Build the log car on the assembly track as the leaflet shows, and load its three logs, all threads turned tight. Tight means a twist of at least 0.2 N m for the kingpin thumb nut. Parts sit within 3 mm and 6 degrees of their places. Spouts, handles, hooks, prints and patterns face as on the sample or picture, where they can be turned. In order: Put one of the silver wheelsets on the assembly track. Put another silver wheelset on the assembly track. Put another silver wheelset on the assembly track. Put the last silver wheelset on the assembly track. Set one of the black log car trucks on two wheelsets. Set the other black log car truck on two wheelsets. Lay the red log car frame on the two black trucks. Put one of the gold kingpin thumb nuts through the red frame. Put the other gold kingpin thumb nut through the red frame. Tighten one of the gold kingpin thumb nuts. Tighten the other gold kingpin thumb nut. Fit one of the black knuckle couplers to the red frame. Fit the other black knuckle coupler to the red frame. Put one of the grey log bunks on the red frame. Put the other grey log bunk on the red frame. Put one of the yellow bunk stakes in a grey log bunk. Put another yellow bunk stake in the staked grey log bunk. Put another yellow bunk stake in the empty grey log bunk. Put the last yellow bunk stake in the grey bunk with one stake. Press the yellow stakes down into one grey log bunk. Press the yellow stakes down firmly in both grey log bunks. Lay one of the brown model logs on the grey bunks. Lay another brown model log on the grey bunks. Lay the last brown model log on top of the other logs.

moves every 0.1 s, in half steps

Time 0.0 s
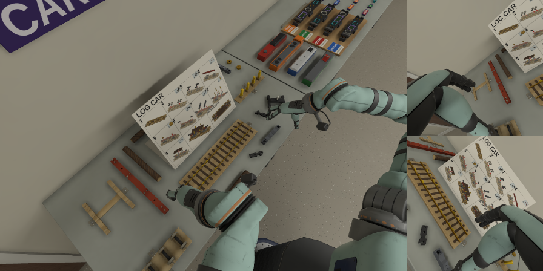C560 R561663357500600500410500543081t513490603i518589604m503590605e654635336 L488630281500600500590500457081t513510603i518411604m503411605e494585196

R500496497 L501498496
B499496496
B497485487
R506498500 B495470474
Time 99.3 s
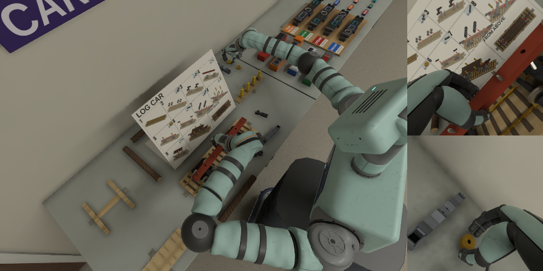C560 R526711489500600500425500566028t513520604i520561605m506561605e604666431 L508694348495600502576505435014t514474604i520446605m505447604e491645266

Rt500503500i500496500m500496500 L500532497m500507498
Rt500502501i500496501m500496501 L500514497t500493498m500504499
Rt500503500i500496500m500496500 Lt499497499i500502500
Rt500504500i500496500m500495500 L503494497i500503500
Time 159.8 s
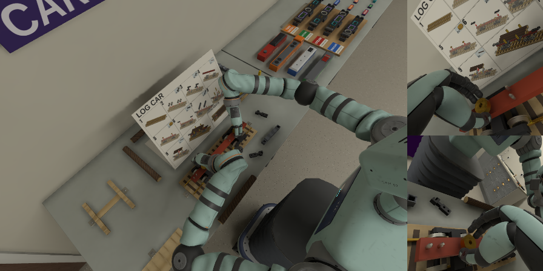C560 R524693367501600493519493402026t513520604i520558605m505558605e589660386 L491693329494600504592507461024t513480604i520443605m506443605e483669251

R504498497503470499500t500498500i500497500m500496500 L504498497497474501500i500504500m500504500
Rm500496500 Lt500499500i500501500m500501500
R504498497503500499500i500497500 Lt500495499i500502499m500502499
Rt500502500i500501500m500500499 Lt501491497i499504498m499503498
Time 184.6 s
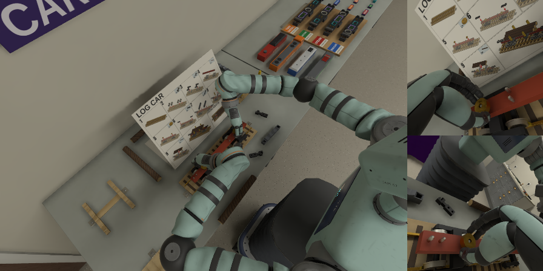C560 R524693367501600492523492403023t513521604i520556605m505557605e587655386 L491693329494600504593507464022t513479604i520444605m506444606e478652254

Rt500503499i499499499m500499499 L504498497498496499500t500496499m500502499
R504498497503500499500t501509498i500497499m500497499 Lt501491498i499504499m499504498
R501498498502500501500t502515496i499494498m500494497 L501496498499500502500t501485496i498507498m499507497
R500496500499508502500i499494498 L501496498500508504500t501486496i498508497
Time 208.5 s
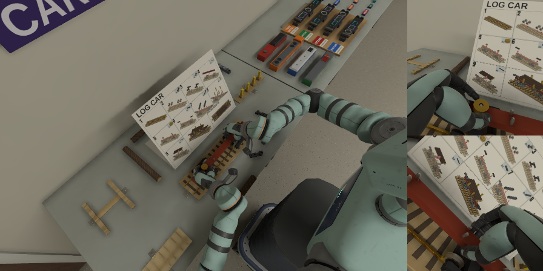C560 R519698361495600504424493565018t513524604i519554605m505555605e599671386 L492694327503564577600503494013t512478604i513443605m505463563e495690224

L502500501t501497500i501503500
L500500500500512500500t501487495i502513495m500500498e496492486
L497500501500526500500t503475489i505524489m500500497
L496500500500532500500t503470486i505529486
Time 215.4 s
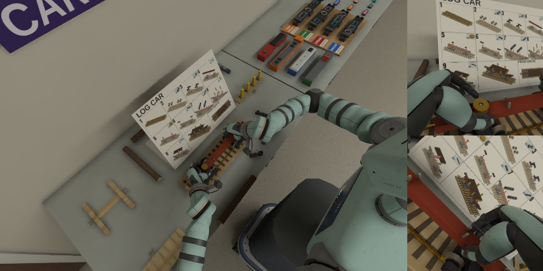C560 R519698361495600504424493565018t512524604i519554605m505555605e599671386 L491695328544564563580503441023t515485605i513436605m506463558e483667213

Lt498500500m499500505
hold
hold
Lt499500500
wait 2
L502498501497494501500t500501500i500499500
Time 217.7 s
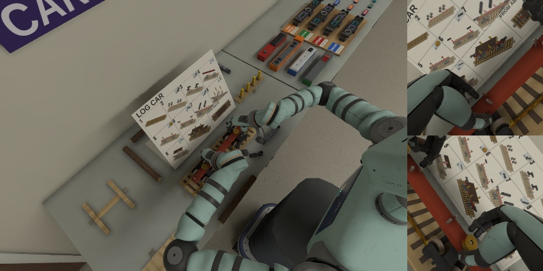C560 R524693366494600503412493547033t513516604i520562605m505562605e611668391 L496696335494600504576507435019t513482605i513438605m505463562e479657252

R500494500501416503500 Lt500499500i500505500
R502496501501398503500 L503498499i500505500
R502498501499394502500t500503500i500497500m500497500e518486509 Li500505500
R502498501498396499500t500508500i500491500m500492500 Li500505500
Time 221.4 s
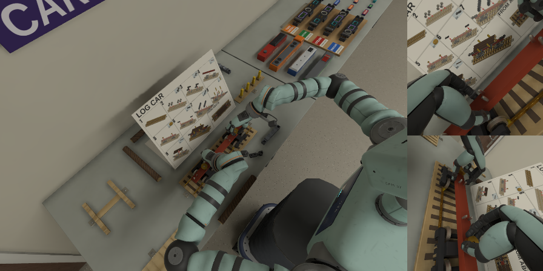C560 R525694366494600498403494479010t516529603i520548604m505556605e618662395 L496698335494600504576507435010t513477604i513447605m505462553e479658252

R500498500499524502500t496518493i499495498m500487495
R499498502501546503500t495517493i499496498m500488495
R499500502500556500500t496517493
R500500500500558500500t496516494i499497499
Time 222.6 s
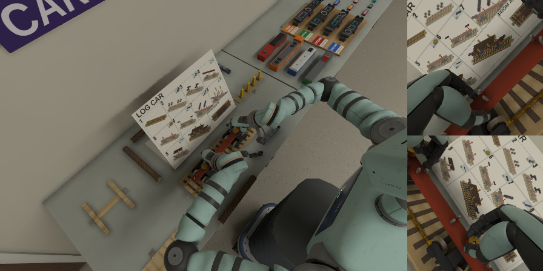C560 R524694365493600503410493543011t512529603i519548604m505557605e611664393 L496698335495600504576507435010t514477604i513447605m505462553e479658252

R504500505t500499500i500501500m500501500
R504498505t500499500i500501500
R503496504500494500500t499498500i500502500m500501500
R502494505501462503500t499498500i500502500m500502500
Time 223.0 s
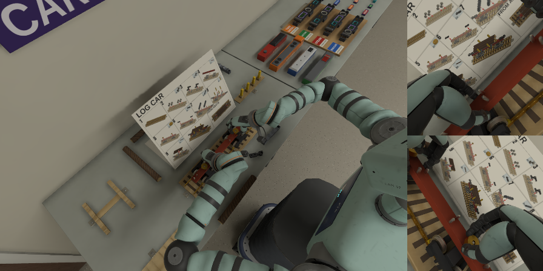C560 R524694365493600502408493538016t513526604i520551604m505560606e611663393 L496698335495600504576507435010t514477604i513447605m505462553e479658252

R502496505501430503500t499498501i500503501m500499500
R504498505500416500500t500510498i499497500m500494498e538490509
R503498504501418498500t501521493i499491497m499488496
R500498500500450500500t503528487i498486494m499486494
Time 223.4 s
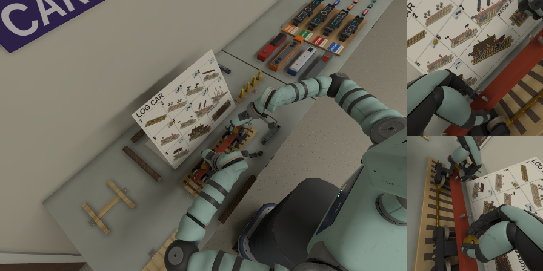C560 R525694366493600499402493482015t515527604i520552605m505556605e619661395 L496698335494600504576507435010t513477604i513447605m505462553e479658252

R501498498498482499500t502526488i498486494
Rt501527488i498486495
hold
Rt500523490i498490496m501489496
Rt500524489m501488495
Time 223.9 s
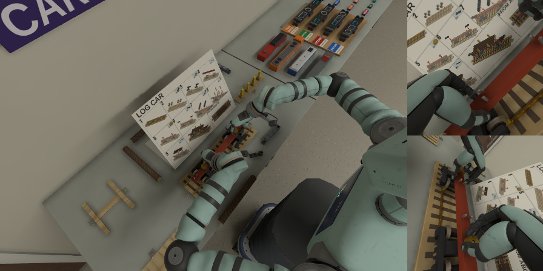C560 R525694366494600498403494479012t515529604i520549604m505557605e619660395 L496698335494600504576507435010t513477604i513447605m505462553e479658252

Rt499522491i498492497m500489496
R498496499500504500500t499520491i498492497
R498498499499524502500t499519492m500490496
R498498499501546503500i498493498m501490497
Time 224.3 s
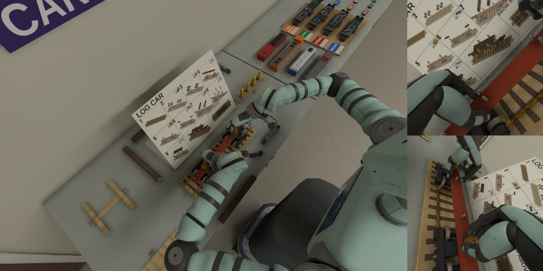C560 R525694366493600499401493491012t514528604i521549604m504557605e619661395 L496698335494600504576507435010t513477604i513447605m505462553e479658252

R497498501502556501500t499518493
R497500501500558500500m500490497
R498502499500558500500t500517493i498493497
R500502500501556498500t500516494i498494497m500491496
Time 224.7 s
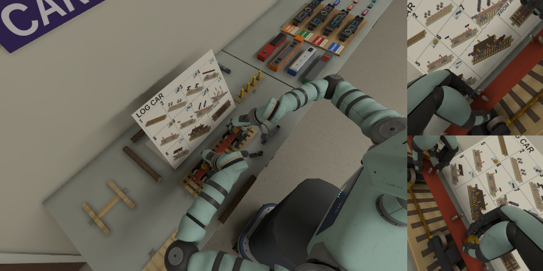C560 R524694366493600502406493533012t513528604i520549604m505558605e614662394 L496698335495600504576507435010t513477604i513447605m505462553e479658252

R501500503501534498500t500515495i498494498
R501500503500512500500t501516494m500490496
Rt501519492i498492497m500489496
hold
R502498501500500500500t502519492
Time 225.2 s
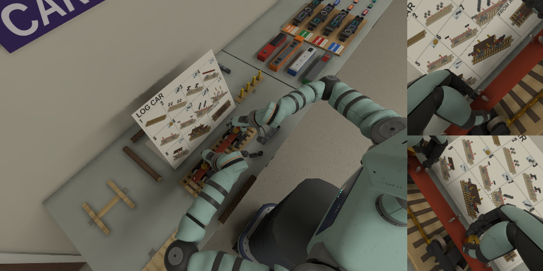C560 R524694365493600502410493543012t513528604i520549604m506558605e611662393 L496698335495600504576507435010t514477604i513447605m505462553e479658252

Rm499488496
R502498501
hold
R501498498
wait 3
Rt503518494
Rt501509497i499497499m500494498
Rt500500499i500501500m500500501
Rt500499500m500501500
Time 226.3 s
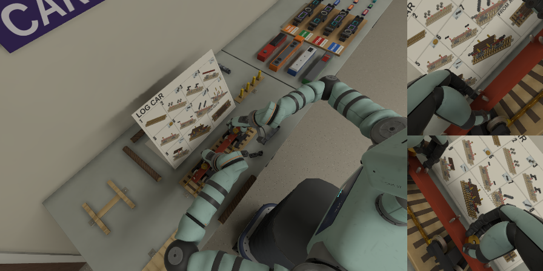C560 R524694365494600502410493543014t512528604i520549604m504559605e611662393 L496698335495600504576507435010t513477604i513447605m505462553e479658252

Rt500499500i500501500m500502500
Rt500498500i500502500m500502499
Rt500497500i500503500m500503500
Rt501491500i500511500m500506500
Ri500513500m501505500
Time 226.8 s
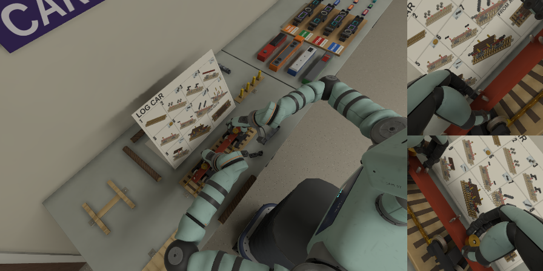C560 R524694365494600502410493543023t512523604i521554604m504563605e611662393 L496698335495600504576507435010t513477604i513447605m505462553e479658252

Rt501494501i499510501m501502500
Ri499503501m501498500
Rm500497500
Rt500499500m500497500
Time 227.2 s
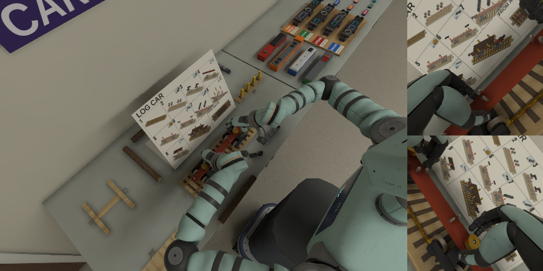C560 R524694365494600502410493543034t513517605i520563605m505564605e611662393 L496698335495600504576507435010t513477604i513447605m505462553e479658252

Ri500499500
hold
hold
R500496504500472500500
R501496512503426504500i500499500
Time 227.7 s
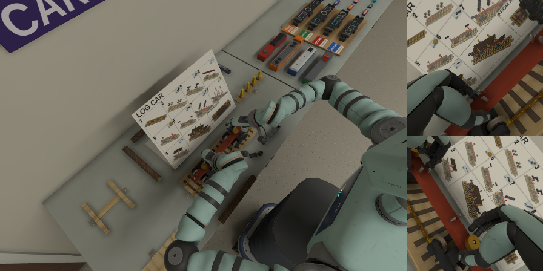C560 R524694366494600502407494535033t513516604i520562605m505562605e613662394 L496698335495600504576507435010t513477604i513447605m505462553e479658252

R503496511503398504500t500506500i500494500m500494500
R505498507502392501500t500511500i500489500m500489500
R501496503500420500500t500508499i500496499m500497499
R498498499498464499500t500518495i499493498m500493497
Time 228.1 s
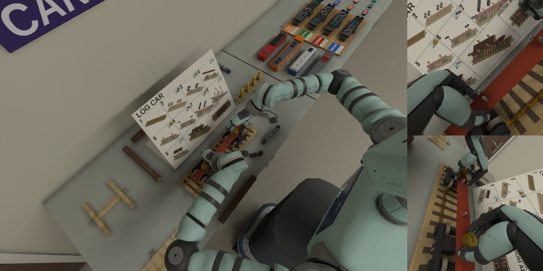C560 R525694367493600498406493466025t517519605i520556606m505557606e619658396 L496698335494600504576507435010t513477604i513447605m505462553e479658252

Rt499528489i498489495m499489494
R500498500t499528489i498488496m499488495
Rt497525489i499488496m500487495
Rt496521491i499487496m500486495
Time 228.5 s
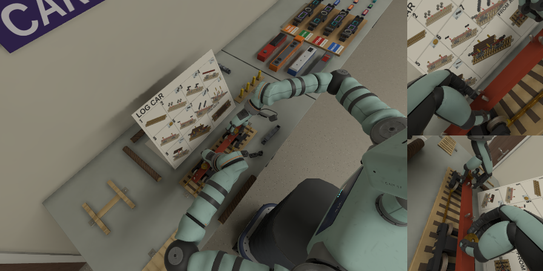C560 R525694367494600497408493462012t520530602i519553604m505556604e619658396 L496698335495600504576507435010t513477604i513447605m505462553e479658252

hold
hold
R501498503500516500500
R499498502500538500500
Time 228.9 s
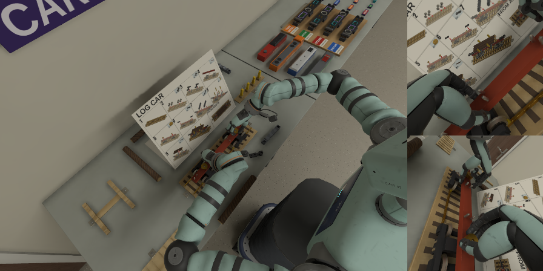C560 R525694367493600497406493467011t521530603i520552604m505555604e619658396 L496698335495600504576507435010t513477604i513447605m505462553e479658252

R501500503502550501500
R501500503502554501500
R501500503500556500500
R502500505500556500500i498491497m500486494
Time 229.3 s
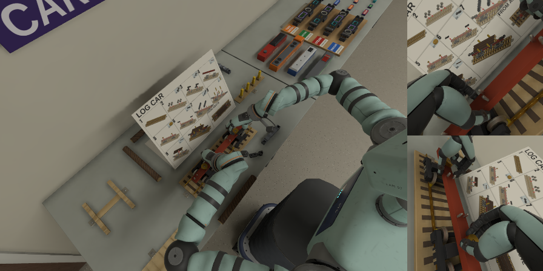C560 R524694366493600500400493505010t520530602i520550604m505555605e618658396 L496698335495600504576507435010t514477604i513447605m505462553e479658252

R502500505501556498500
R502500505501558498500e464514490
R502500505501544498500
hold
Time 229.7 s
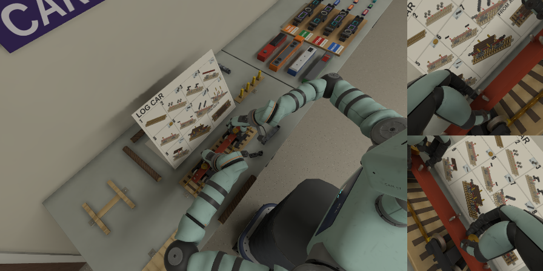C560 R524694366494600502409494541010t518530603i520550604m507556605e612660394 L496698334495600504576507435010t514477604i513447605m505462553e479658253

R505500507502506501500t497519492i498493497
hold
R502498501500500500500t498518493i498494498
hold
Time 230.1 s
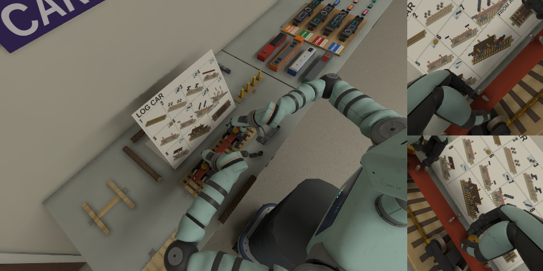C560 R524694366494600503409493542011t517529603i520550604m507556605e611661394 L496698335495600504576507435010t514477604i513447605m505462553e479658252

hold
hold
hold
R502498501500500500500t500518492
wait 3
R501498498500500500500
hold
Rt501520491i499492497m498482492
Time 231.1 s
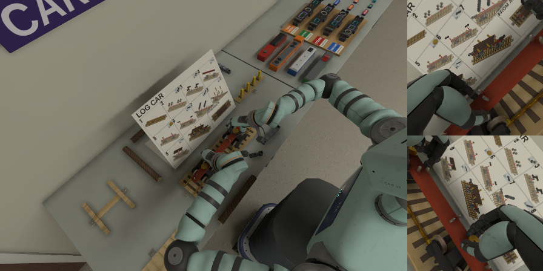C560 R524694366494600503409493541009t518530603i519549604m506555605e611661394 L496698335495600504576507435010t514477604i513447605m505462553e479658252

hold
Rt501515494i499494498m498487495
Rt499505499i500499500m500496499
Rt499499500i500502500m501501500
Rt499499500i500502500m501502500
Rt499498500i500502500m500502500
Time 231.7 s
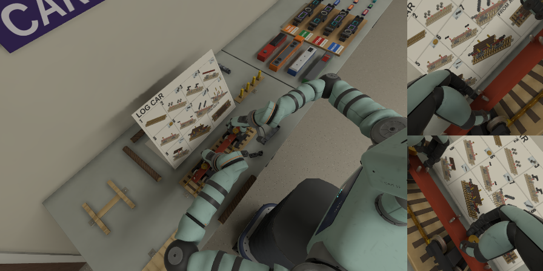C560 R524694366494600502409493541013t518528603i520551604m506557605e611661394 L496698335495600504576507435010t513477604i513447605m505462553e479658252

Rt499498500i500502500m500502500
Rt498493500i500507500m500505499
Rt496490501i500510501m500506500
Rm499504500
Rt497494501m499500501
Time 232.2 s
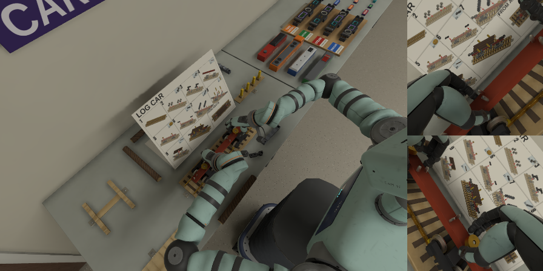C560 R524694366494600502409493541030t515520604i520560605m506563605e611661394 L496698335495600504576507435010t513477604i513447605m505462553e479658252

hold
Rt498499500m500499500
Rt499499500
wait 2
R506494510502470501500
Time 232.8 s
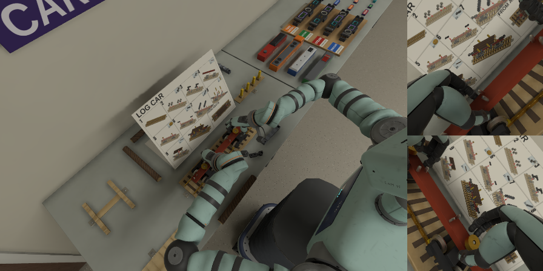C560 R524694366494600502408493538033t513517604i520562605m506562605e611661394 L496698335495600504576507435010t513477604i513447605m505462553e479658252

R509492518503436504500
R508494515503422504500
R503498506501420503500t500502500i500498500m500497500
R500500500500418500500t500508500i500492500m500492500
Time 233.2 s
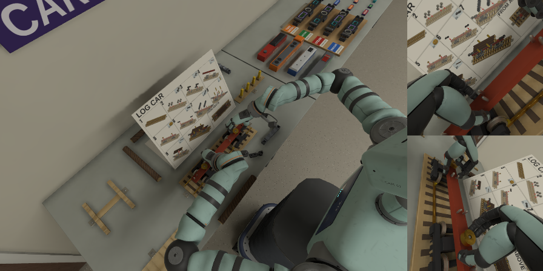C560 R525694368492600500401492489032t513517604i520562605m506562605e620657397 L496698335494600504576507435010t513477604i513447605m505462553e479658252

R500498500499422497500t500503500i500497500m500498500e487498500
R499498502501452498500t499512498i500496499m500497499
R500500500501482498500t497522493i499491497m499493496
Rt497530489i499486496m499489495
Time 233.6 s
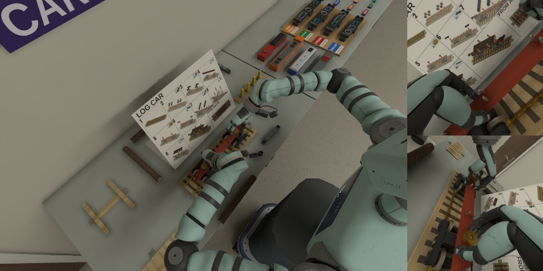C560 R525694368494600498412493453024t521522604i520560605m505558604e619657397 L496698335495600504576507435010t513477604i513447605m505462553e479658252

hold
R502498501500500500500t495524491i499484496m500488496
Rm500488496
Ri498483495
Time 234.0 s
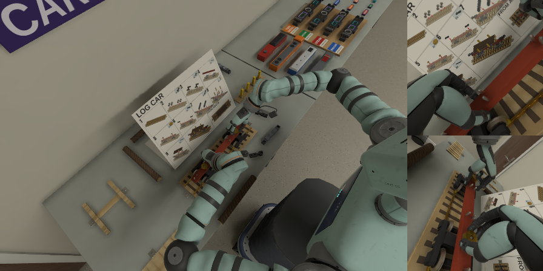C560 R525694368494600497412493453015t520530602i521559605m504556604e619657397 L496698335495600504576507435010t513477604i513447605m505462553e479658252

R502498501499504502500
R502498501499528502500
R502500501500552500500
R502500501500562500500
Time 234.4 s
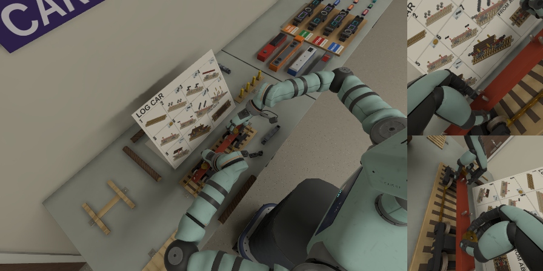C560 R525694368492600499403492477014t519529603i521557605m504556604e620656397 L496698335495600504576507435010t513477604i513447605m505462553e479658252

R501500503500564500500
R500500504502562501500t500520491i497487496
R499500506502564501500
R500502504501566498500t503521490
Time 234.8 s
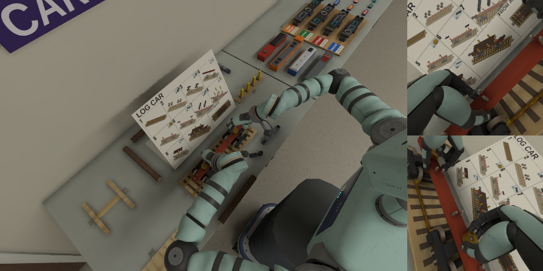C560 R525694367492600502402492517015t516528603i521556605m505556605e618657396 L496698334495600504576507435010t514477604i513447605m505462553e479659252

R502502505501562498500
R502500505500540500500
Rt506522490i497487496
R501500507
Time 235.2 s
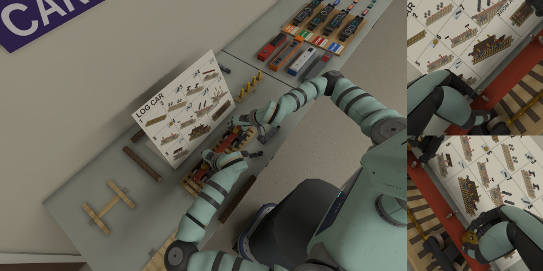C560 R525694367494600503410493544015t515528603i522556605m504554604e612658395 L496698335495600504576507435010t514477604i513447605m505462553e479659253

Rt508522490
Rt506517493i497490497m500493497
R497500501t502506498i499497499m500498499
R496498498t499500500i500501500m500501500
R496496500t499499500i500502500m500501500
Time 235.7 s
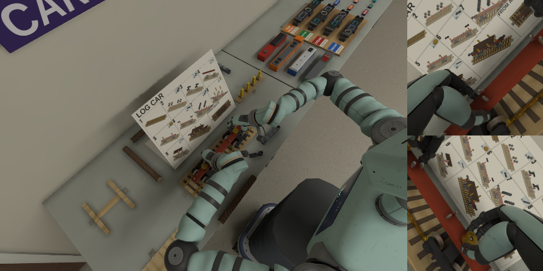C560 R525694367494600503411493544018t514526603i522557605m504555604e612658395 L496698335494600504576507435010t513477604i513447605m505462553e479659252

R496494500502498501500t500499500i500503500m500502500
R498494499501466503500t501499499i500503500m500503500
R498494499501432503500t501496500i500505500m500505500
R499494502501420503500t500494501i499503501m501504501
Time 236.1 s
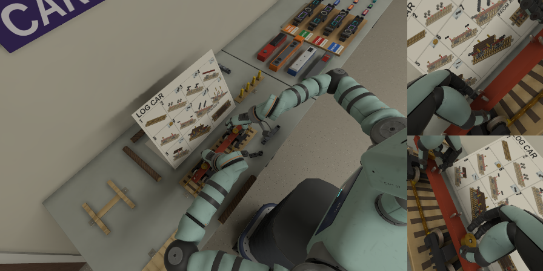C560 R524694367492600502401492512026t515522603i522561605m504559604e616657396 L496698335495600504576507435010t513477604i513447605m505462553e479658252

R501496503499418502500t498493501m501503501
R500498500499416502500i499500500m501502501e510494503
R501498498499414502500t498502501i499496500m501498501
R501498498500414500500t499510500i499494500m500492500
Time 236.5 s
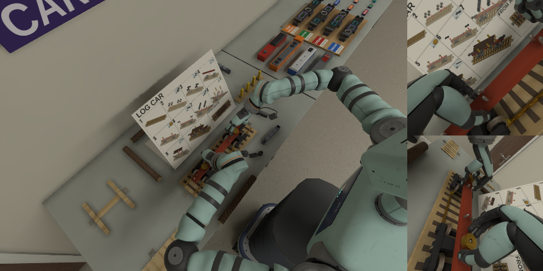C560 R524694367492600497413492451030t513518605i521560605m506560606e619655397 L496698335495600504576507435010t513477604i513447605m505462553e479659252

R500500500501418498500t499510500i499492500m500495500
R500500500501448498500t500505500m500494500
R500500500501480498500t499499500m500499500
Rt500510497i499495498m500494498 Lt503472489i506529485
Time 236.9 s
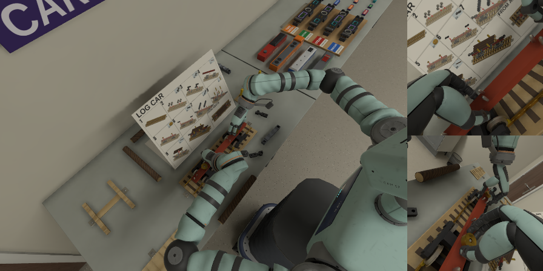C560 R524694368495600495433493426020t514523605i520556606m505555606e612656396 L496698335495600504576507435010t513477604i513447605m505462553e479658252

Rt501521492i499490496m499490495
Rt502528488i498486495m499486493
Rt502524491i498488496m499488495
Rt501517494i499490497m500491496
R501498498502506501500t502517494i499490497
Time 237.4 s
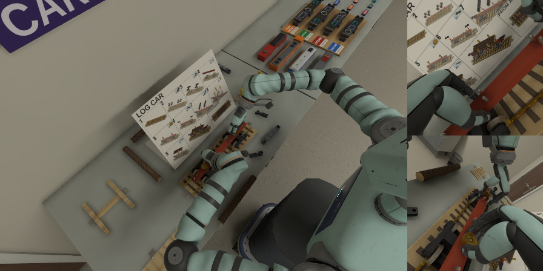C560 R524694368495600495433493426016t513526604i520555605m505554605e612656396 L496698335495600504576507435010t513477604i513447605m505462553e479658252

R502500496499528502500
R502500496499550502500
R502500496500558500500t504519493m500490496
R499502497500560500500t506522491i498489496m500488495e521498502
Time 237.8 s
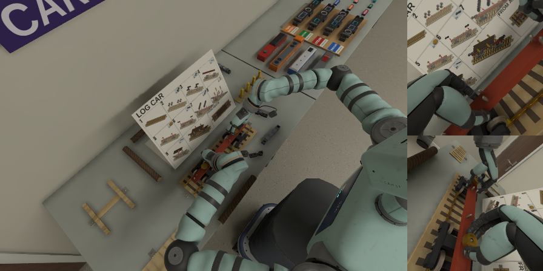C560 R525694367493600497411493455016t509526604i521553605m506556605e617654397 L496698335494600504576507435010t513477604i513447605m505462553e479659252

R498502499499558502500t508524490i498488496m499486494
R497502501499558502500t509526489m499485493
R499502502500556500500m498484493
R498502504500556500500t512525489i497491497
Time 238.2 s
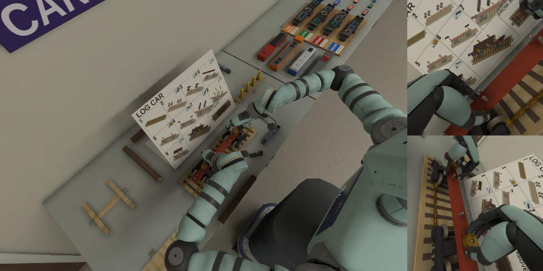C560 R525694367493600500400493495014t506527603i522551604m505555605e619654397 L496698335495600504576507435010t513477604i513447605m505462553e479658252

R499500502500556500500
R499500502500556500500
R498500504500558500500t515523490
R499500502501556498500t515523491m500486494
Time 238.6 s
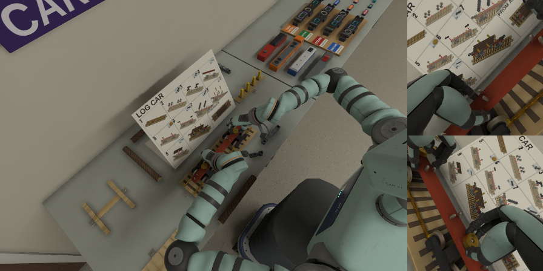C560 R524694367493600503407493535014t506527603i521553605m504554605e614655396 L496698335495600504576507435010t513477604i513447605m505462553e479658252

R501500503503536499500t516522491
R500500500500514500500t515521491m500489495
Rt515521492m501490496
Rt515520492m501494497
R498500495t510515495i497490497m500495498
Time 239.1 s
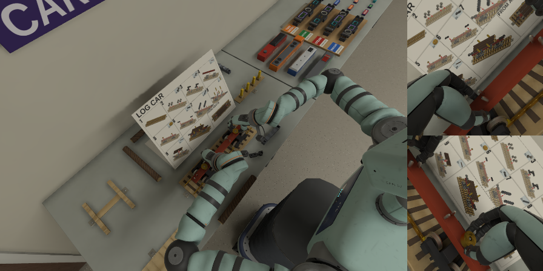C560 R525694368494600503411493545013t509527603i521554605m505551604e611656396 L496698335494600504576507435010t513477604i513447605m505462553e479658252

R497498492500496500500t504505499i499497499m499498499
R498496490500490500500t499500500i500501500m499500500
R497494492500484500500t500499500m500501500
R498494495498478499500t501499500i500502500m500502500
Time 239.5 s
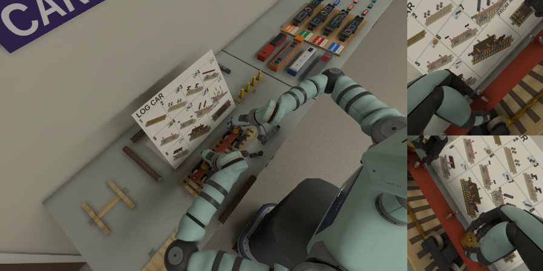C560 R524694367494600503408493539016t507525603i521556605m504553604e612655396 L496698335495600504576507435010t513477604i513448605m505462553e479658252

R497488496489478503500t502498500i500502500
R498482499479480505500t503494500i500506500m500505500
R501482503470482505500t504488500i500511500m501513500
R500482504469484504500t505482500i499515500m501518500
